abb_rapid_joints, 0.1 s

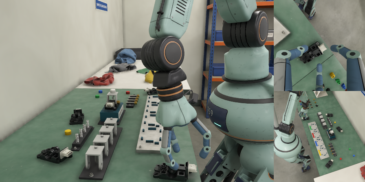R joints -36 34 115 12 32 -74, 285 283 56, -21 8 -97, -14 98 11, 70, tips 0 -43 147, 37 22 147, -37 22 147. Torso joints 278. Base. Camera 471 773 364, -14 -95 -27, -99 15 -2
MoveAbsJ [-35.8,34.3,115.2,12.2,32.3,-73.6], vmax, fine, tool0;
g_MoveTo 70.3;
Set_thumb [0.0,-43.3,146.6];
Set_index [37.1,21.7,146.6];
Set_middle [-37.2,21.7,146.6];
Set_torso [278.0];
Set_base [0.0,0.0,0.0];

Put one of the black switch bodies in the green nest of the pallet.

MoveAbsJ [-35.7,34.6,115.1,12.3,32.0,-73.8], vmax, fine, tool0;
g_MoveTo 70.8;
Set_thumb [0.0,-43.7,146.2];
Set_index [37.4,22.0,146.6];
Set_middle [-37.4,22.0,146.6];
Set_base [0.0,-0.2,0.0];
